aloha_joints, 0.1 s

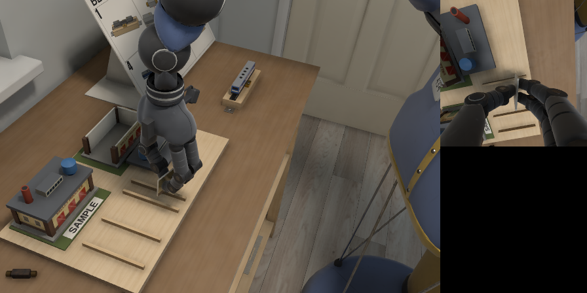R joints 123 9 -115 109 -61 24 43, 657 105 77, 0 1 -100, -83 56 0, 0, tips 0 -6 176, 15 14 178, -15 14 178. Torso joints 500. Camera 562 670 667, 0 -74 -67, -100 -6 6
[2.147, 0.163, -2.009, 1.895, -1.060, 0.425, 0.745, 0.00, 0.000, -0.006, 0.176, 0.015, 0.014, 0.178, -0.015, 0.014, 0.178, 0.500]

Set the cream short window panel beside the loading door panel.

[2.135, 0.211, -2.008, 1.845, -1.096, 0.421, 1.011, 0.00, 0.000, 0.010, 0.167, 0.015, 0.000, 0.172, -0.015, 0.000, 0.172, 0.500]
